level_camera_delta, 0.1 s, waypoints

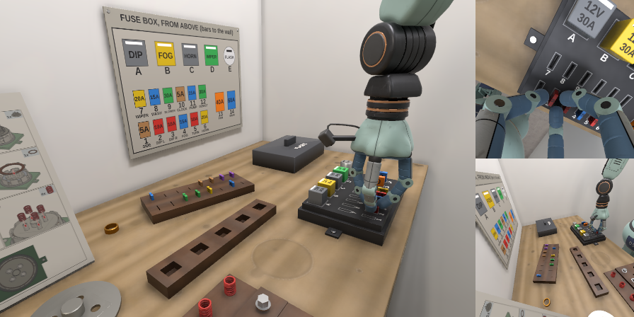R 234 228 416, -1 100 -2, 63 2 78, 15, tips 0 -17 146, 12 9 145, -12 9 145. Base. Camera 282, -1 31 95, 100 4 0

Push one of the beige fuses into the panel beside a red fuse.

R490480510500500500505t500498501i504500501m497501501 B500500500
